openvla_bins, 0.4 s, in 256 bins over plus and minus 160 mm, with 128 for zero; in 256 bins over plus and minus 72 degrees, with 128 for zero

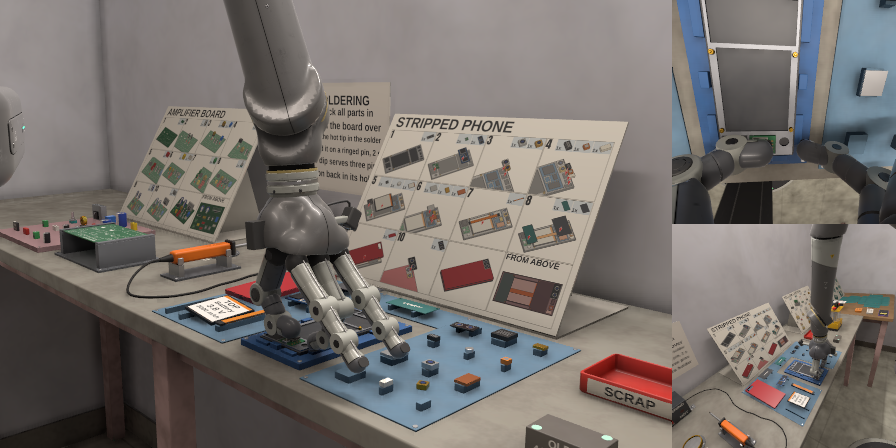R -38 140 833, 6 99 12, 66 5 -75, 22, tips 0 -23 153, 30 124 157, 0 23 160, -30 124 157. Base. Camera 308, 0 -98 -19

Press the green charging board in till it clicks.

128 115 126 128 129 128 64 128 121 131 128 128 128 128 132 128 128 128 128 128 128 128
